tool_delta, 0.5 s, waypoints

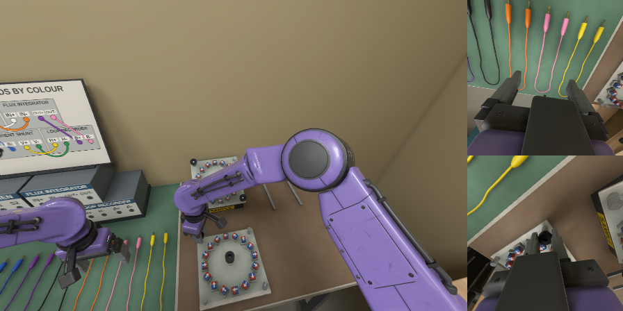R -115 599 321, 0 100 0, 22 0 98, 27. L -347 531 209, 0 100 0, 98 0 20, 94. Base. Camera 654, 0 62 79, 100 0 0

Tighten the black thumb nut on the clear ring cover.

R501500498500500481511 L500500499500500502500 B500500500
